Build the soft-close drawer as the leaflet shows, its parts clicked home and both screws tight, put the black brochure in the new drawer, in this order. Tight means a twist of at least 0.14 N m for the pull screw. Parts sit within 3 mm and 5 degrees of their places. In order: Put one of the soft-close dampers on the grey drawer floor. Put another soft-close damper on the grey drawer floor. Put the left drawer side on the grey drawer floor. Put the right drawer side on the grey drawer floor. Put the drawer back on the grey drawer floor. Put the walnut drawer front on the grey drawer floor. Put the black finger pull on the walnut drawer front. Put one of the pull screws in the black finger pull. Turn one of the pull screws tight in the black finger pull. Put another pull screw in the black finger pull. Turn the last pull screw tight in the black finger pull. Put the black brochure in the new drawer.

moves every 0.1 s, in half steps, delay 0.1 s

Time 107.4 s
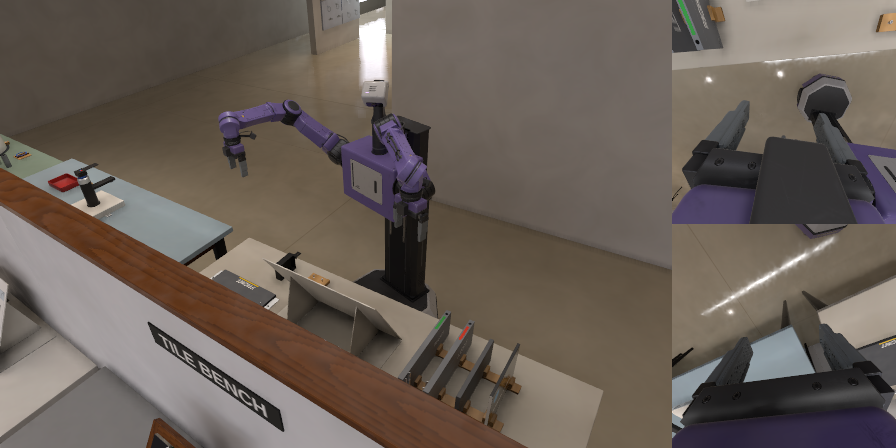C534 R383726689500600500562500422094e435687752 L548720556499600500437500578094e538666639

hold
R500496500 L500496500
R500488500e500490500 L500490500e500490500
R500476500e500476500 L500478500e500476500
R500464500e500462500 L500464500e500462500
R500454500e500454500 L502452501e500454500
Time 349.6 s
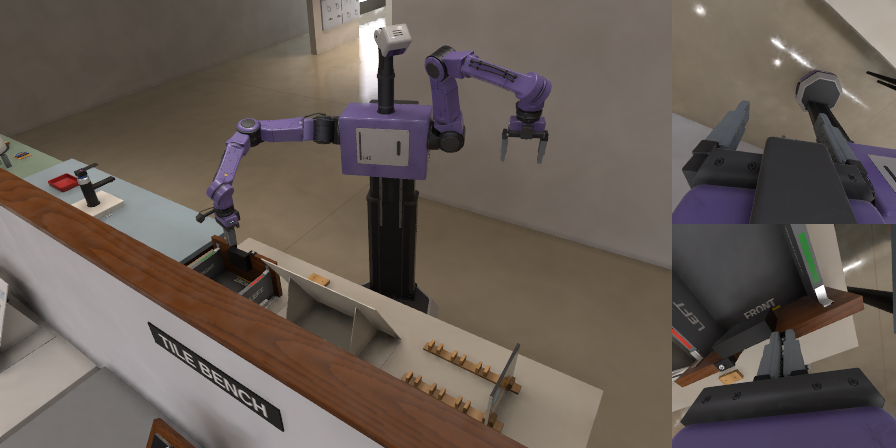C534 R390749592500600500454500589008e405676673 L632668570500600500403500525094e581610637

R499500497500626500500
R499500497500628500500
R498500499500628500500
R498500499500626500500
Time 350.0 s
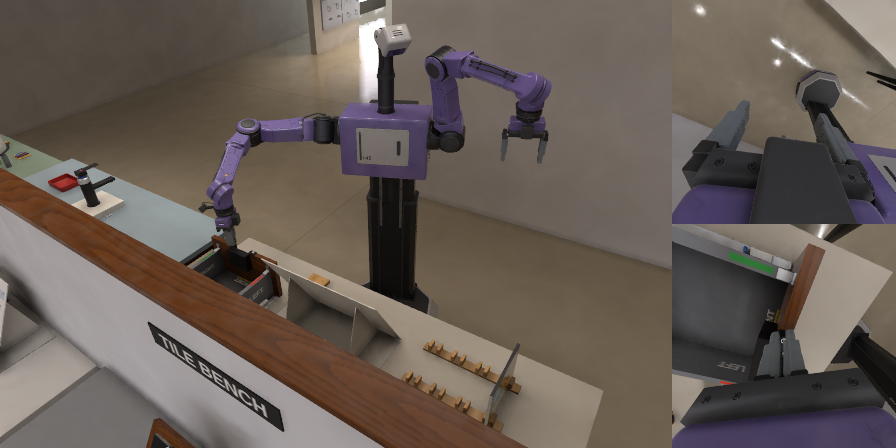C534 R390749592500600500531500595008e405676673 L632668570500600500403500525094e581610637

R498500499500626500500
R498500499500626500500
R498500499500628500500
R498500499499628502500
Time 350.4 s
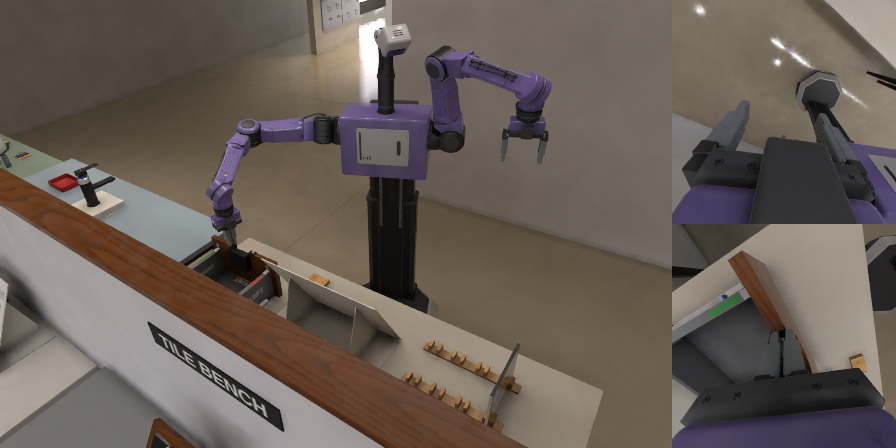C534 R390749592500600500589500545008e405676673 L632668570500600500403500525094e581611637

R498500499499604502500e499508504
R500500500500562500500
hold
hold
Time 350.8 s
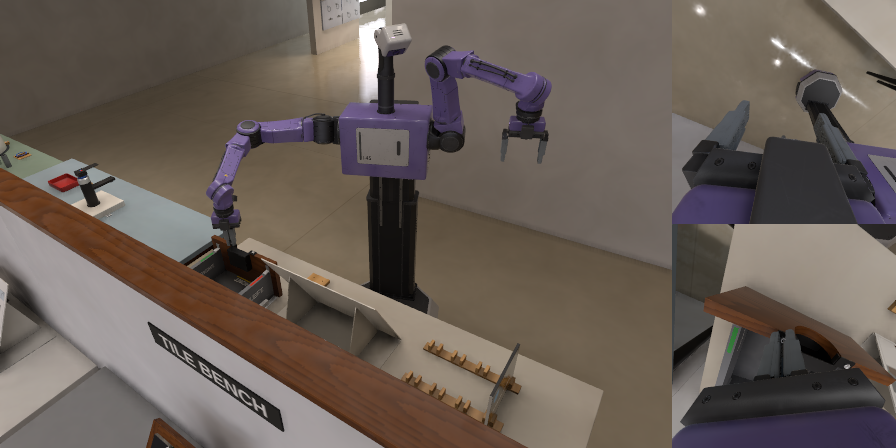C534 R390749592500600500600500500008e405677673 L632668570500600500403500525094e581610637

hold
R500500500500500500510
R500500500500500500509
hold
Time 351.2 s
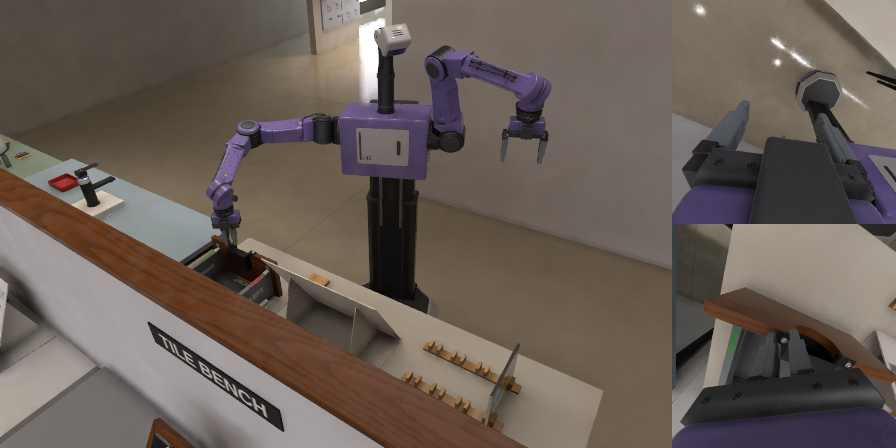C534 R390749592500600500600500500017e405677673 L632668570500600500403500525094e581610637

hold
R500500500500492500500
R500500500500456500500
R500500500500414500500
R500500500500384500500
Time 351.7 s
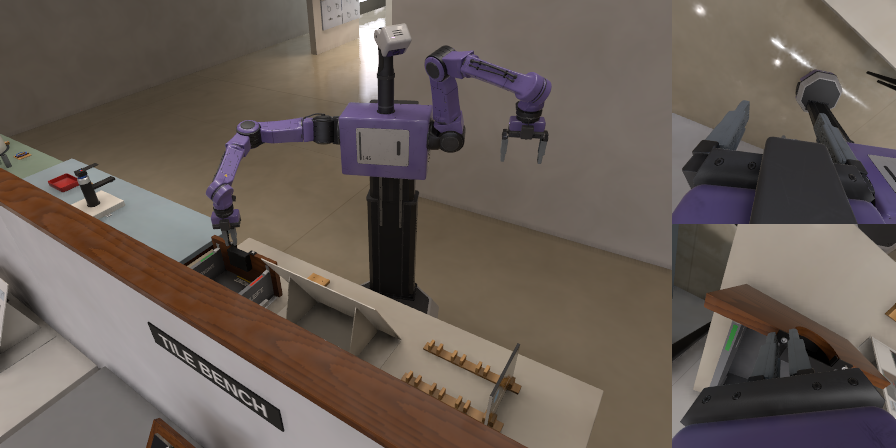C534 R390749592500600500597500523017e405677673 L632668570500600500403500525094e581610637

R500500500499374502500
R500500500499374502500
R500500500500374500500
R500500500502374501500
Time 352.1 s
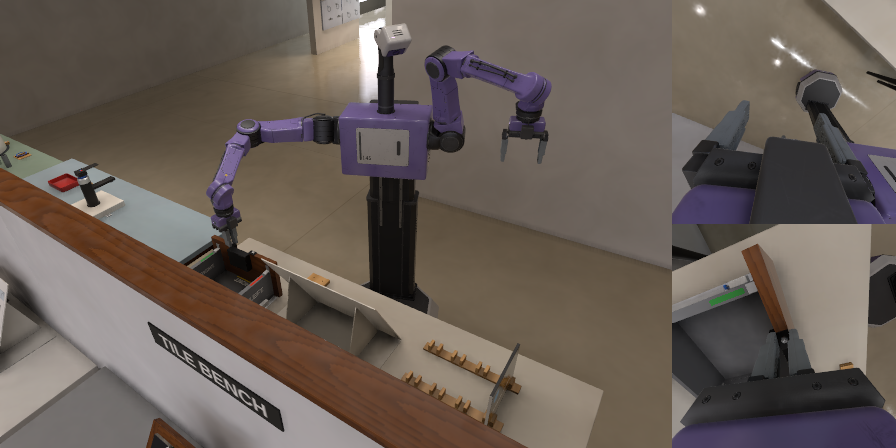C534 R390749592500600499553501585017e405676673 L632668570500600500403500525094e581610637

R500500500502372501500
R500500500500372500500
R500500500500374500500
R500500500500374500500
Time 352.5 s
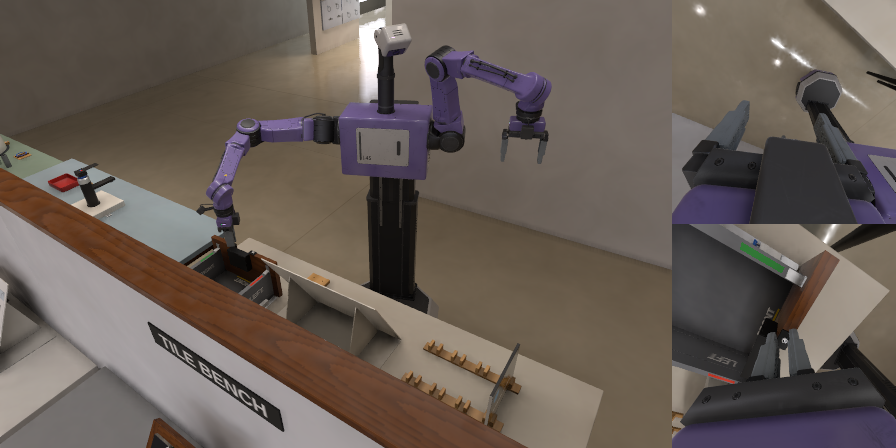C534 R390749592500600500476500597017e405675673 L632668570500600500403500525094e581610637

R500500500499374502500
R500500500500374500500e499504502
R500500500500374500500
R499500502500374500500
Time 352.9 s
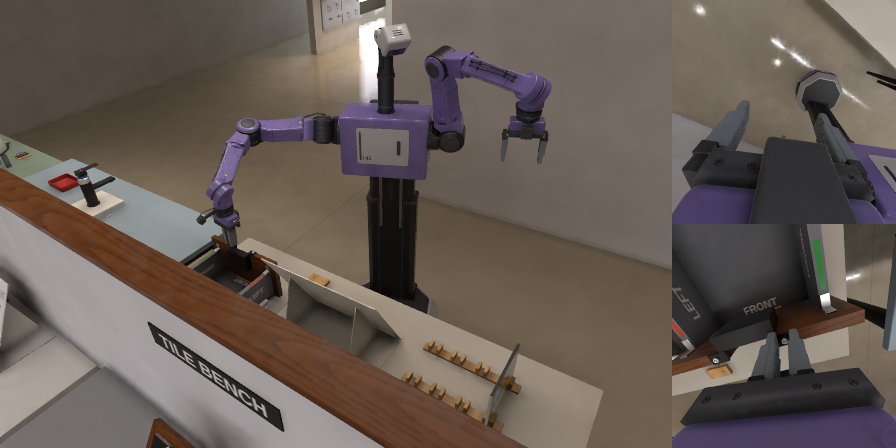C534 R390749592500600500415500552017e405676673 L632668570500600500403500525094e581610637

R499500502500374500500
R500500500500372500500
R501500498500372500500
R501500498500374500500
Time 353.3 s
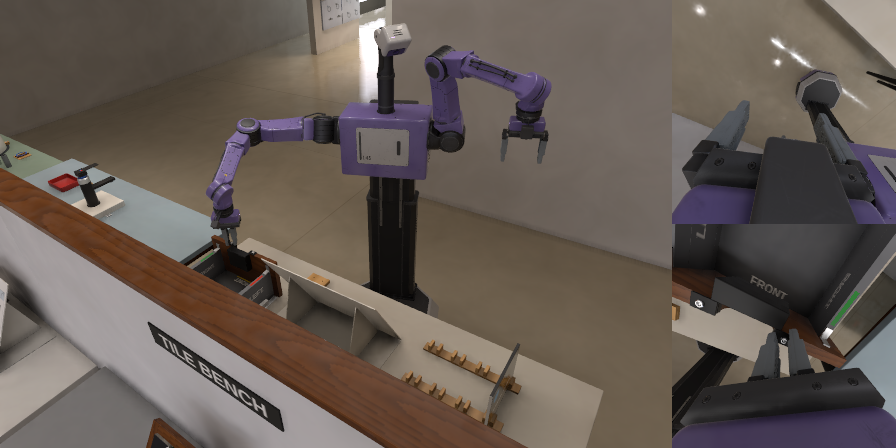C534 R390749592500600500403500475017e405675672 L632668570500600500403500525094e581610637

R500500500500374500500
R499500502500374500500
R499500502500374500500
R499500502500374500500
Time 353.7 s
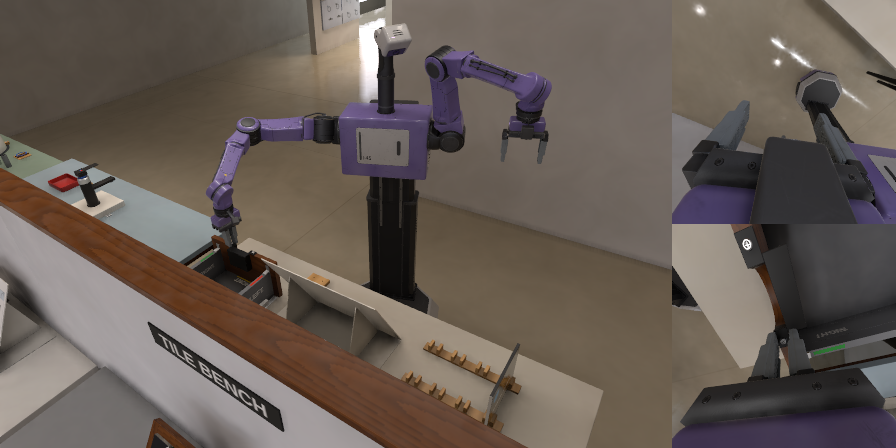C534 R390749592500600500449500414017e405674672 L632668570500600500403500525094e581610637

R500500500500374500500
R500500500500372500500
R500500500501380503500
R500500500499416502500
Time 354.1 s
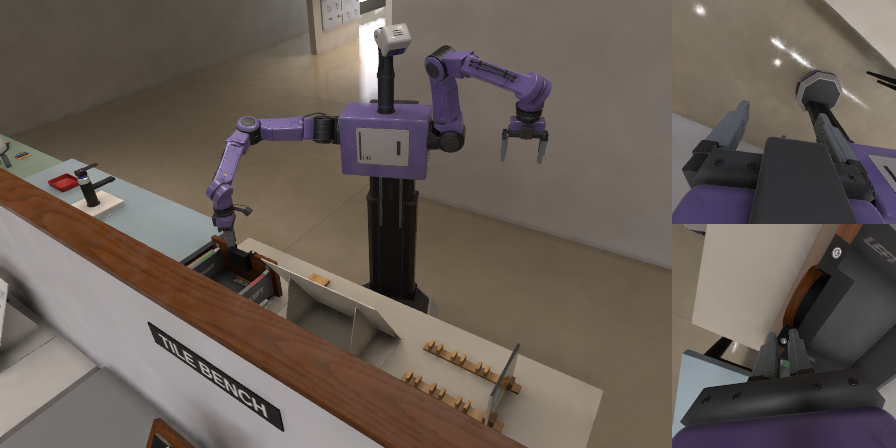C534 R390749592500600500525500403017e405673672 L632668570500600500403500525094e581610637

R500500500500460500500
R500500500
hold
hold
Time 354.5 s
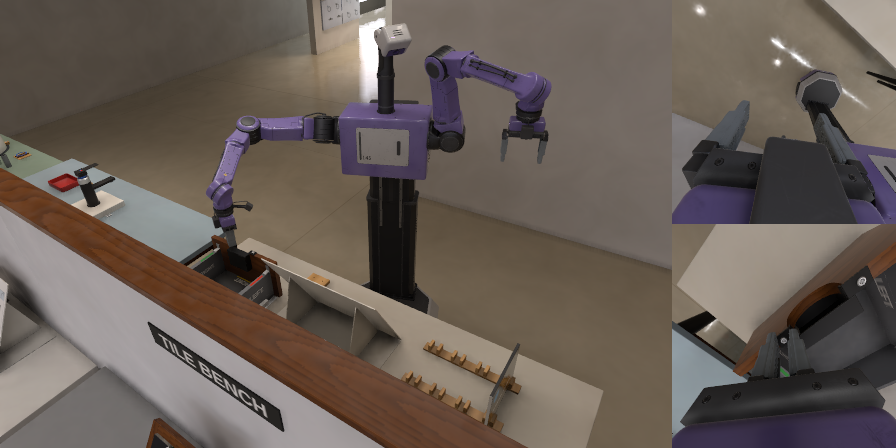C534 R390749592500600500541500409017e405673672 L632668570500600500403500525094e581610637

R500500500500500500483
hold
hold
hold
R500500500500524500500
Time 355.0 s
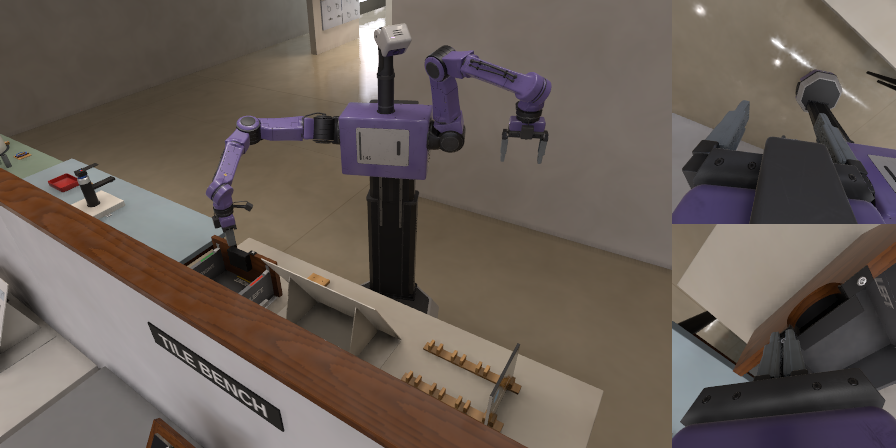C534 R390749592500600500541500409008e405673672 L632668570500600500403500525094e581610637

R500500500500566500500
R500500500500604500500
R501500498500622500500e499508502
R501500498500626500500
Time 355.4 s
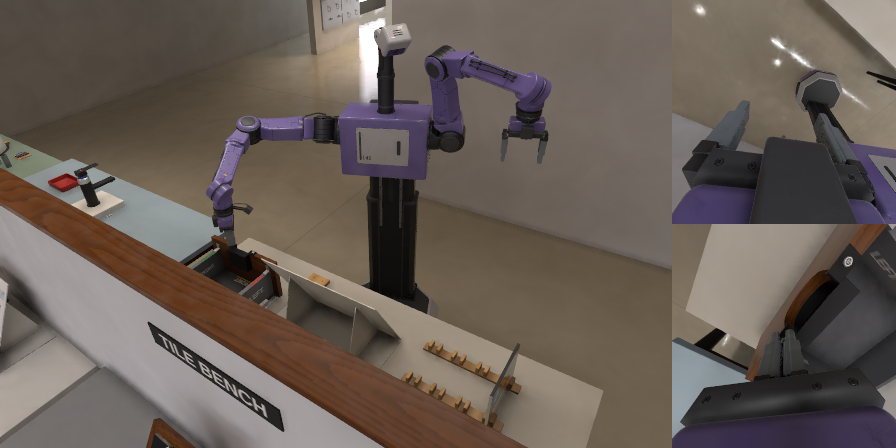C534 R390749592500600500500500400008e405673672 L632668570500600500403500525094e581610637

R501500498500626500500
R501500498500626500500
R501500498500626500500
R501500498500628500500
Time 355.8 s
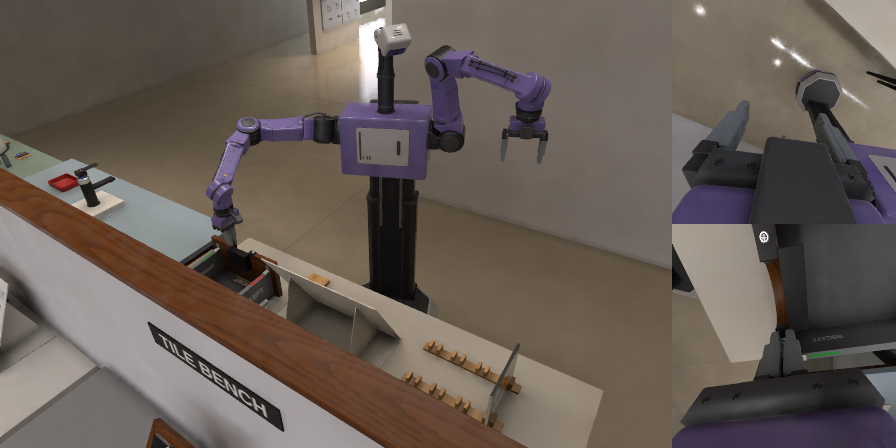C534 R390749592500600500430500429008e405674672 L632668570500600500403500525094e581610637

R501500498499628502500
R501500498499628502500
R501500498498628499500
R499500497498628499500
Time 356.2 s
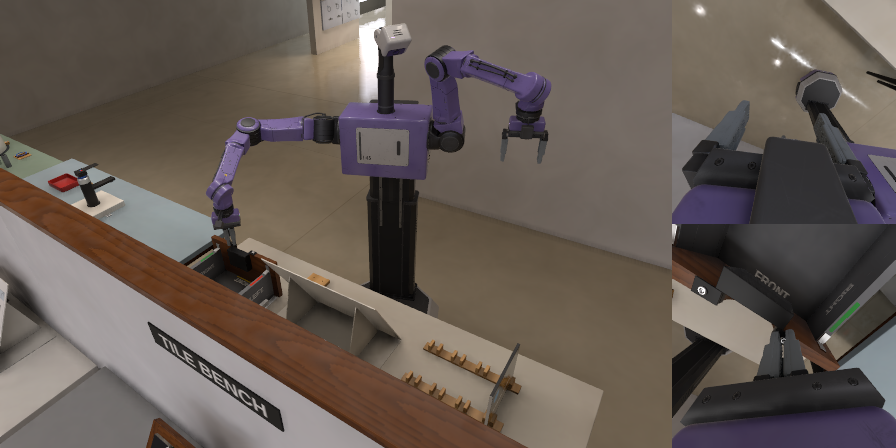C534 R390749592500600500400500500008e405675672 L632668570500600500403500525094e581610637

R499500497500628500500
R499500497500626500500
R499500497499626502500
R499500497499626502500e499510504
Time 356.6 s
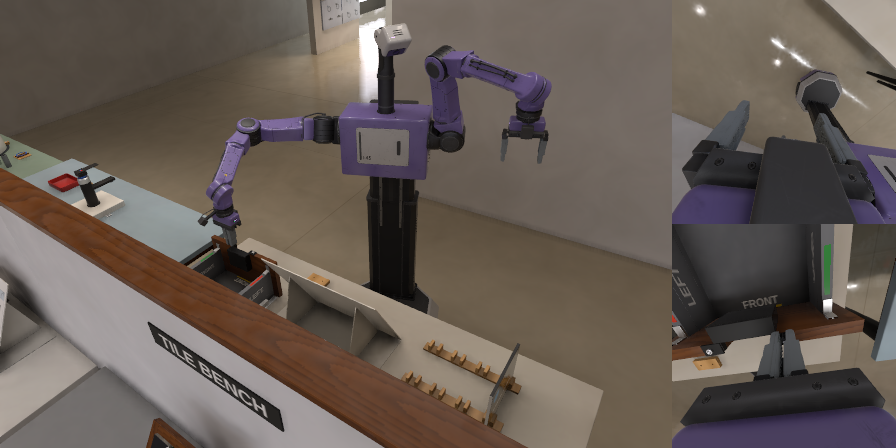C534 R390749592500600500430500571008e405675672 L632668570500600500403500525094e581610637

R499500497497628501500
R499500497498628499500
R499500497500628500500
R498500499500628500500
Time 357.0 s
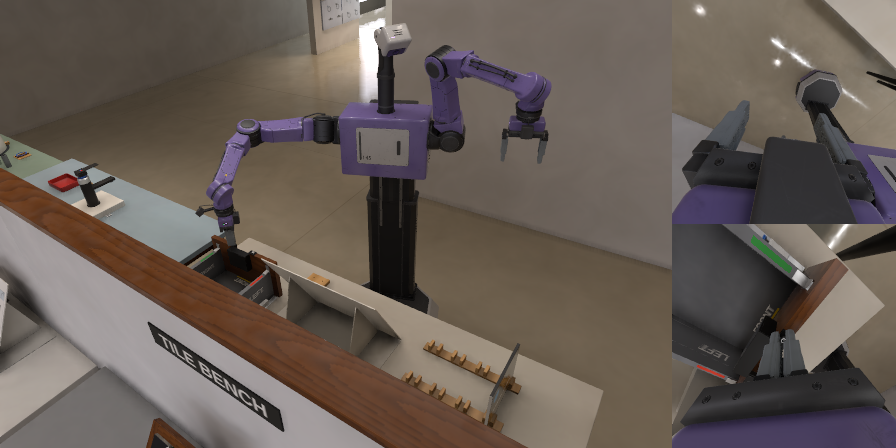C534 R390749592500600500501500600008e405676673 L632668570500600500403500525094e581610637

R498500499500628500500
R498500499499626502500
R498500499499626502500
R498500499500626500500
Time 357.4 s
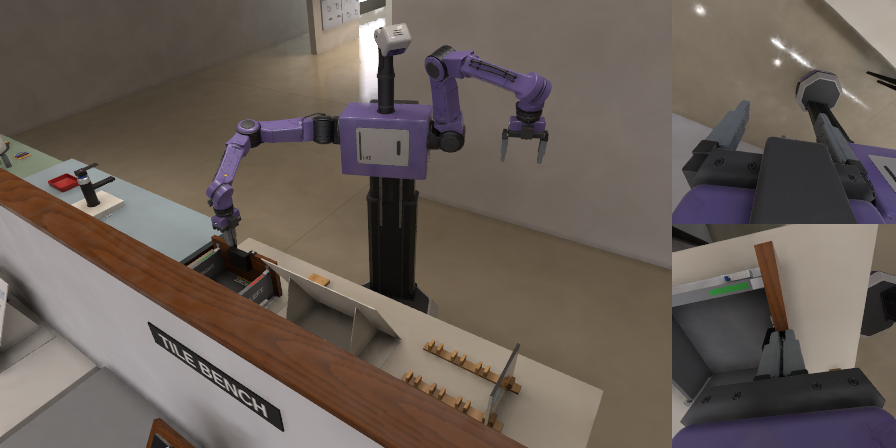C534 R390749592500600500572500569008e405677673 L632668570500600500403500525094e581610637

R501500498500628500500
R501500498500604500500
R499500497500562500500
hold
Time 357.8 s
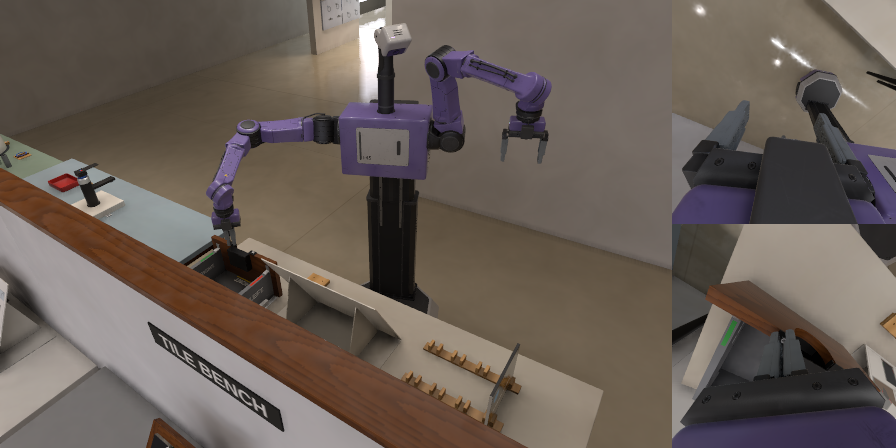C534 R390749592500600500600500505008e405677673 L632668570500600500403500525094e581610637

R500500500
hold
hold
R500500500499500502512
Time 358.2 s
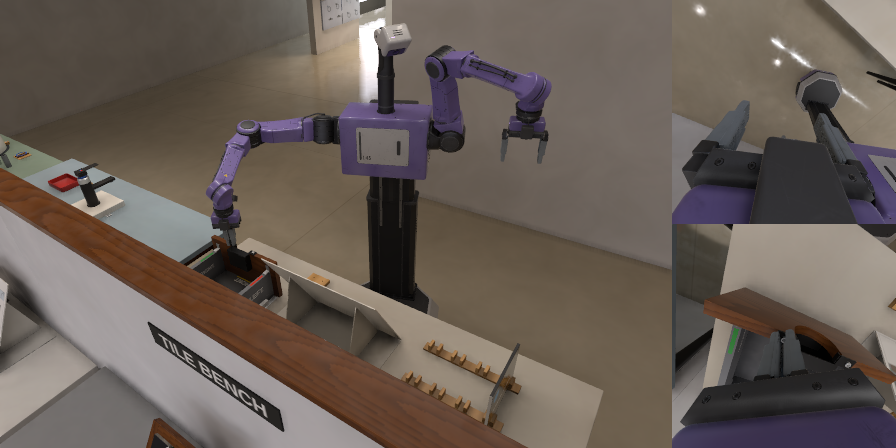C534 R390749592500600500600500500008e405677673 L632668570500600500403500525094e581610637

hold
hold
hold
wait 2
R500478500498496499500
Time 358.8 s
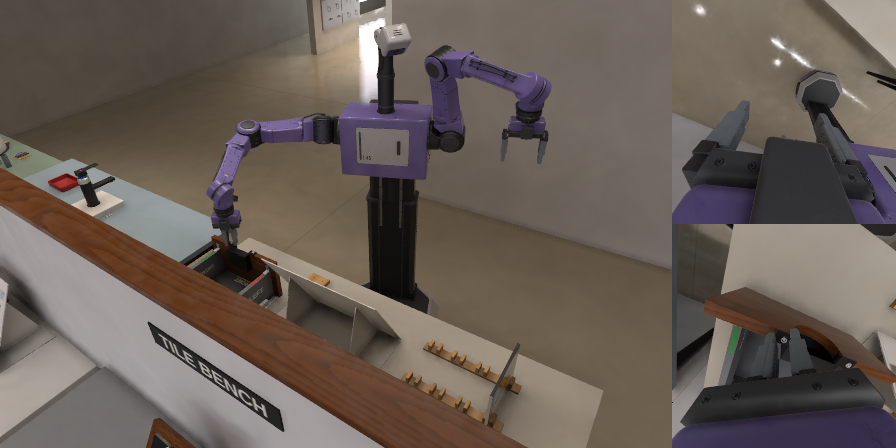C534 R390749592499600500600501500020e405677673 L632668570500600500403500525094e581610637

R498456499498486499500
R497438497494462498500
R497438497493438497540
R496450494491418496500
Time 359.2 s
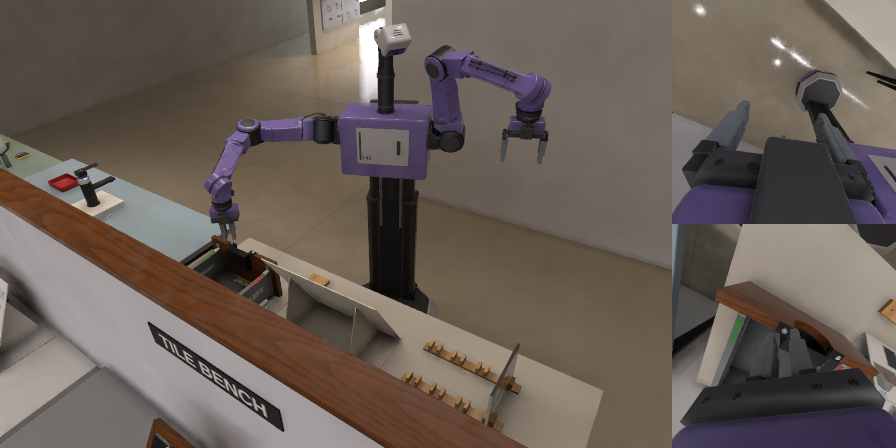C534 R389740592501600497598500520021e404675675 L632668570500600500403500525094e581610637

R497466492489410496500
R495492492490408494500
R496512494490412494500
R497524497492426493500
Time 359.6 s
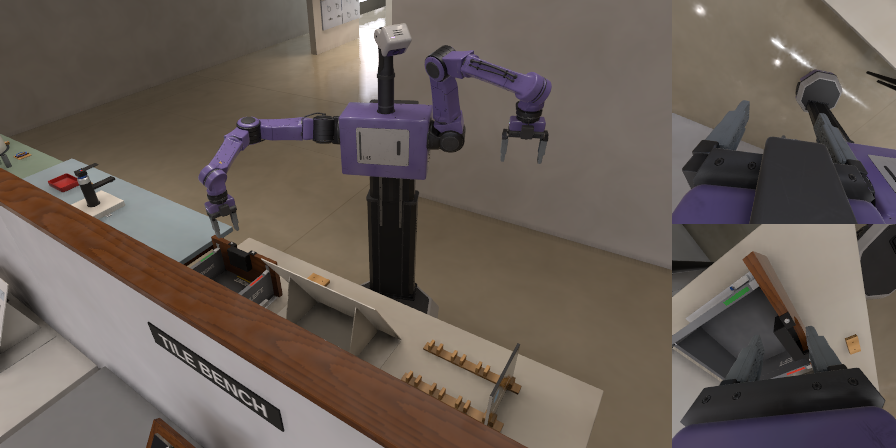C534 R388737590507599492572500569060e404675676 L632668570500600500403500525094e581610637

R499524497496444494500
R499516497497468497500
R501506498498486499500
hold
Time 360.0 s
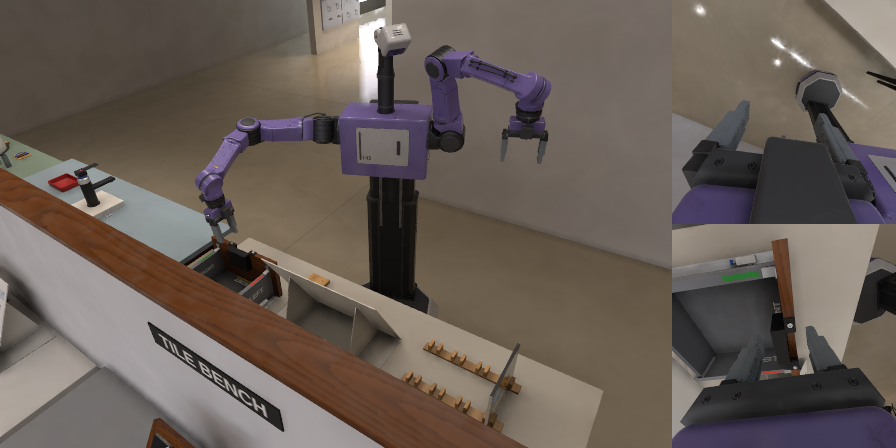C534 R388740590512599492552500585060e405675674 L632668570500600500403500525094e581610637

hold
hold
hold
B505500505
B515500515
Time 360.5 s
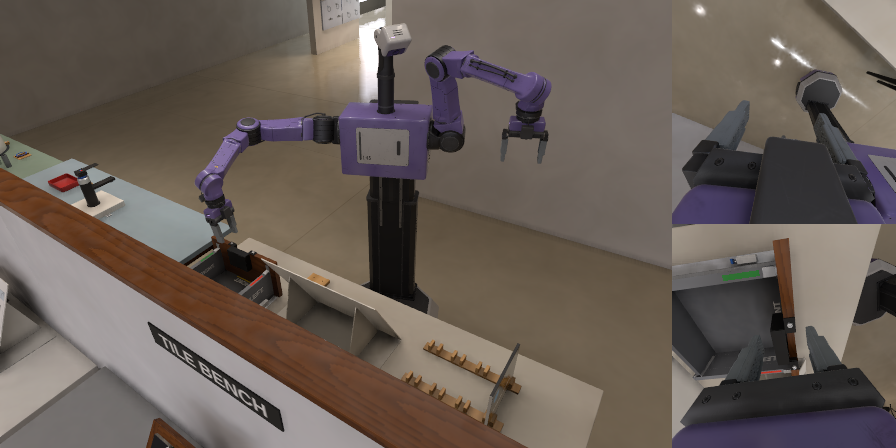C534 R388740590512599492552500585060e404675673 L632668570500600500403500525094e581610636

B526501526
R500504489 L502504490 B536501536
B545502545
R502502492 B553503553
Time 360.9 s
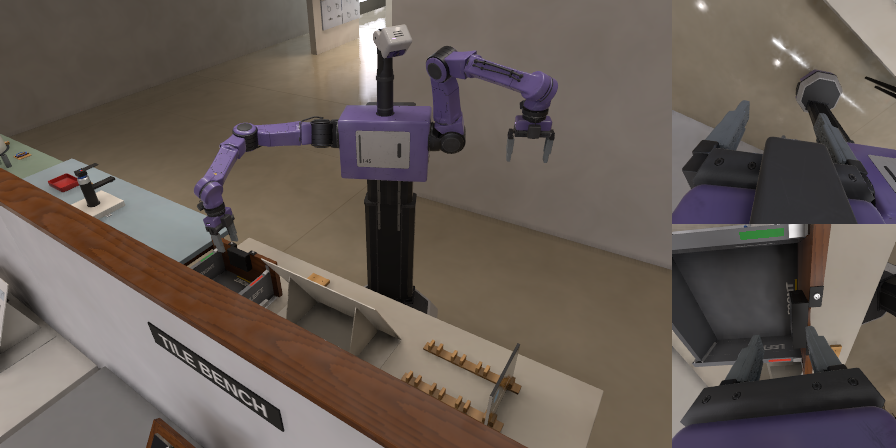C534 R394740567513599493545501589060e403675646 L638667567500600499401500517094e582610627

B560503561
R504500498 L504502500 B565504564
R504500498 B569504569
B570505571
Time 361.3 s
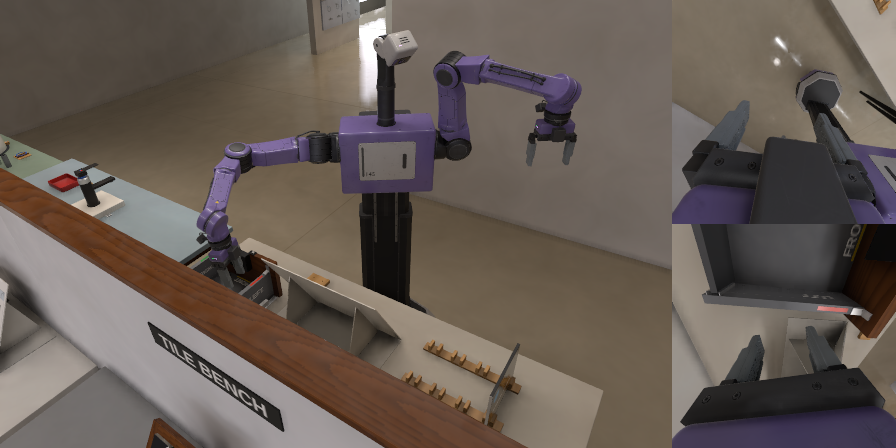C534 R413740517514599495528501596060e408675595 L653668562500600499400500499094e588610610

B571505571
B569505569
B566504565
B561504560
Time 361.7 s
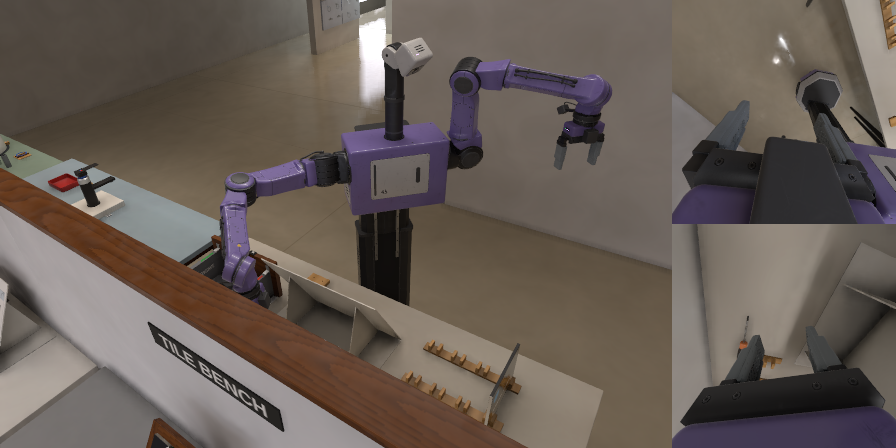C534 R446741465514599499508500600060e424675542 L672668558500600500402500478094e597610593

B555503554
B547502546
R498498504 L498498504 B538502537
B528501529
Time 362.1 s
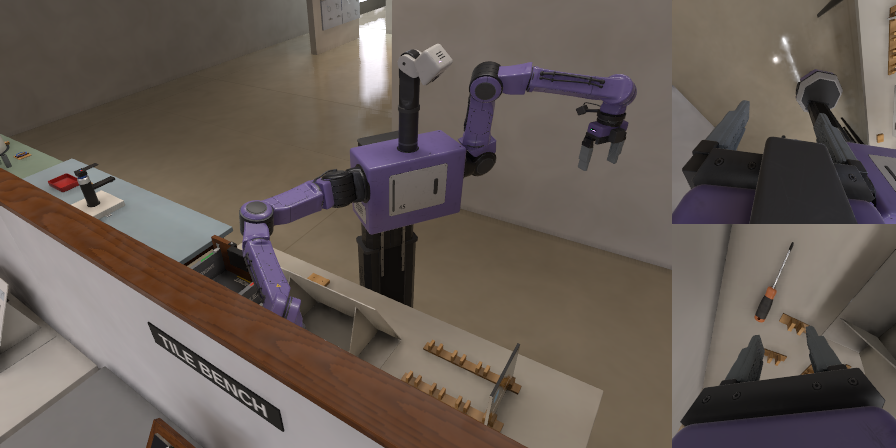C534 R476741431514599501493500600060e442675507 L686668557500600500407500464094e606610581

B517501517
R492496507 L496498505
hold
hold
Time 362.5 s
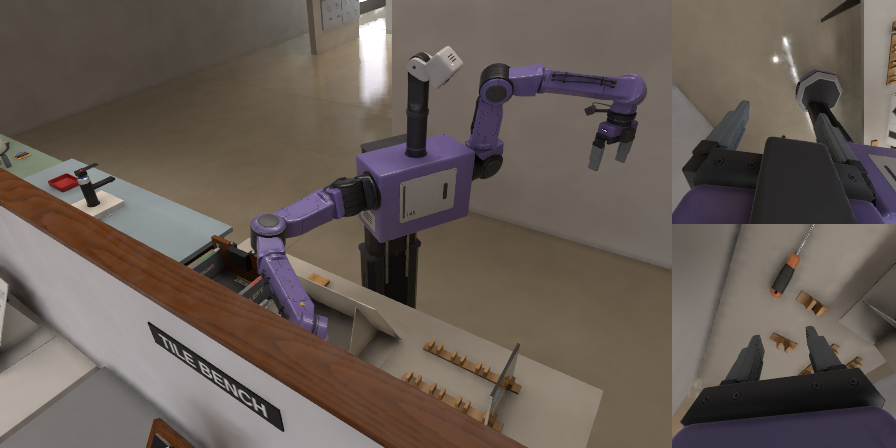C534 R485741423514599501489500599060e446675500 L690668557500600500408500460094e608610579

L498498501
hold
hold
hold
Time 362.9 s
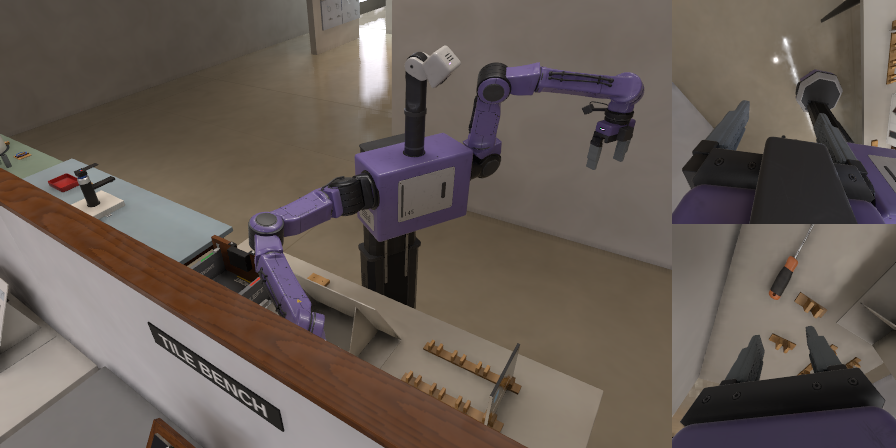C534 R485740423514599501489500599060e446675500 L689668558500600499408500460094e608610579

hold
hold
hold
hold
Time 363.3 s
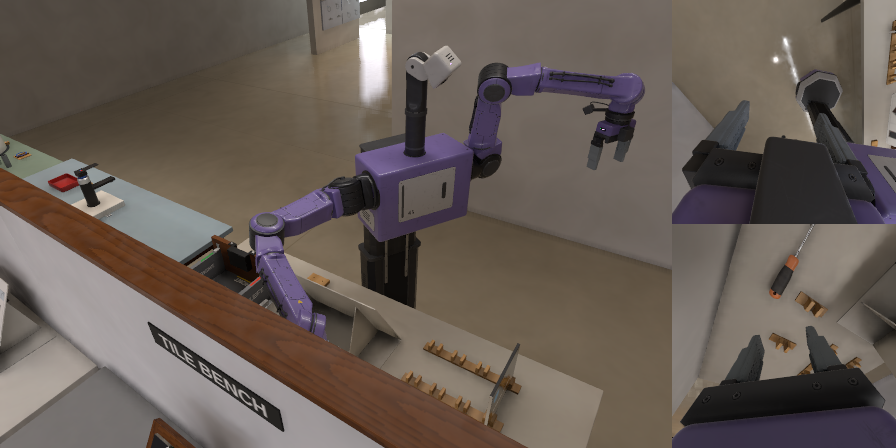C534 R485740424514599501489500599060e446675500 L689668558500600499408500460094e608610579

R504500500500498500500
R518500499501482497500
R537500499501464495500
R560500499502440492500
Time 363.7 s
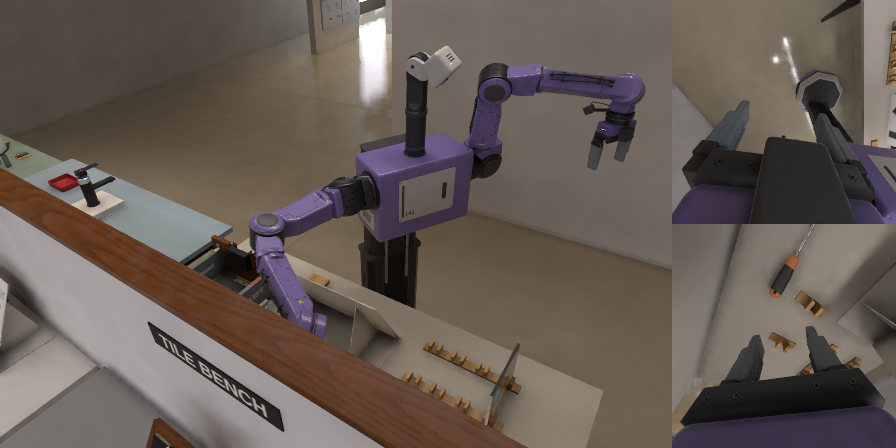C534 R487740423515599502483500599060e447675498 L689668558500600499408500460094e608610579

R577500501504422491500
R583500499506412490500
R581502499507408491500
R564510499509408492500
